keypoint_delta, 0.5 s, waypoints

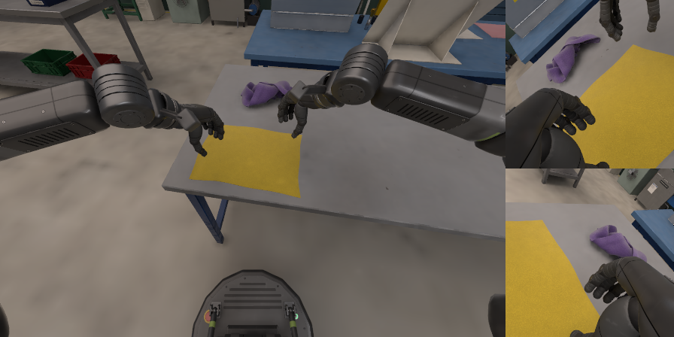R 102 346 393, -11 99 0, -39 -4 92, 51, tips 15 14 124, 21 80 125, 4 80 125, -12 80 122, -28 82 109. L -109 349 330, 11 99 0, -49 5 -87, 51, tips 15 -14 125, 21 -79 126, 4 -80 126, -13 -80 122, -27 -82 110. Base. Head 0 46. Camera 463, 0 82 58, 100 0 0

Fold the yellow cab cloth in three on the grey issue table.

R460516537526500517497500488t500501500i500500500m500500500r500500500l500499500 L506517488472501520505502481t500500500i500500500m500500500r500500500l500501500 B500500500
